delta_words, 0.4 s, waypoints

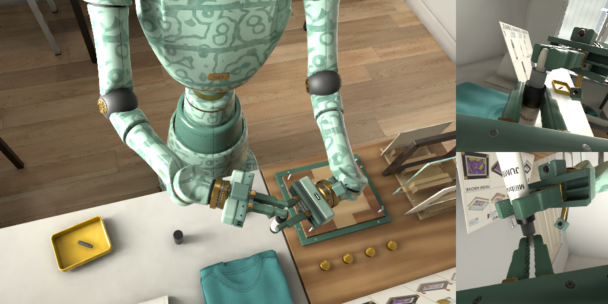R 164 715 283, 98 1 -22, 22 -1 98, 9. L 162 770 275, -88 0 -48, -48 -1 88, 24. Base. Camera 945, 6 86 50, 100 -7 0

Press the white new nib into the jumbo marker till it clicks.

R up 2 tipaway 0 open 21 L down 3 tipright 1 close 24 B500500500
